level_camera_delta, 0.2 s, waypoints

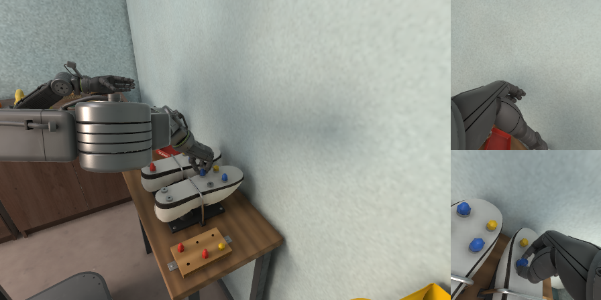R -57 456 608, -1 100 0, 97 1 25, 4, tips 12 28 104, 13 52 105, 6 38 52, -9 36 47, -18 35 43. L -369 290 901, 93 9 -36, -36 -2 -93, 81, tips 13 10 103, 18 -89 104, 3 -89 105, -11 -90 102, -24 -88 86. Base. Camera 592, 2 53 85, 100 -3 0

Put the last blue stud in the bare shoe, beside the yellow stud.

R500501500500527499496t502510497i502489496m500500500r500500500l500499500 L500501500 B500500500
